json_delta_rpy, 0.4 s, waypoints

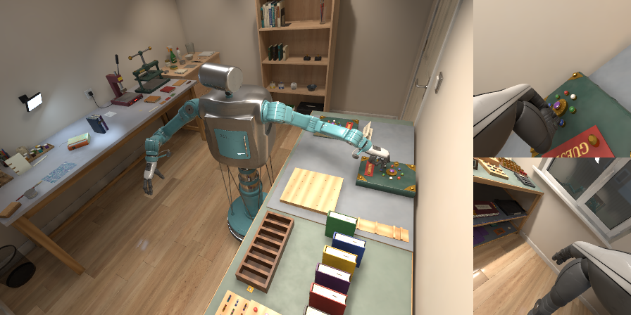R 464 -326 129, 0 0 -100, 100 0 0, 96, tips 15 -12 123, 21 106 124, 4 106 125. L 21 763 76, -2 24 -97, 7 -97 -25, 0, tips 21 -44 80, 18 -48 125, 6 -43 75. Base. Camera 1102 554 1014, -67 -38 -63, -37 92 -15

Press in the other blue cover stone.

{"right": {"position": {"x": 0.0, "y": 0.4, "z": -0.1}}, "left": {"position": {"x": 0.7, "y": -3.7, "z": -30.3}, "rotation": {"roll": -0.3, "pitch": 0.0, "yaw": 0.0}, "thumb": {"thumb_x": 0.0, "thumb_y": -0.1, "thumb_z": -0.2}, "index": {"index_x": 0.1, "index_y": 0.4, "index_z": -0.5}, "middle": {"middle_x": -0.2, "middle_y": -0.1, "middle_z": -0.1}}, "base": {"forward": 0.0, "left": 0.1, "turn_left": 0.0}}
